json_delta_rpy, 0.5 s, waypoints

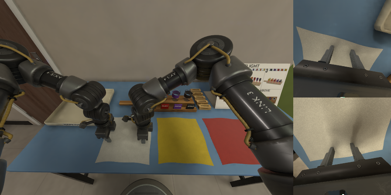R 377 17 833, 0 0 -100, 100 -1 0, 50. L 383 196 834, 0 0 -100, 100 -1 0, 51. Base. Head 0 43. Camera 133 0 1346, 73 0 -68, 0 -100 0

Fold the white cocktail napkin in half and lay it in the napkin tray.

{"right": {"position": {"x": 0.0, "y": 0.2, "z": -2.4}}, "left": {"position": {"x": -0.2, "y": 0.1, "z": -4.2}, "rotation": {"roll": -0.2, "pitch": -0.1, "yaw": 0.0}, "grip": 0.37}, "base": {"forward": -0.4, "left": 0.0, "turn_left": 0.0}, "head": {"pan": -0.2, "tilt": 0.0}}
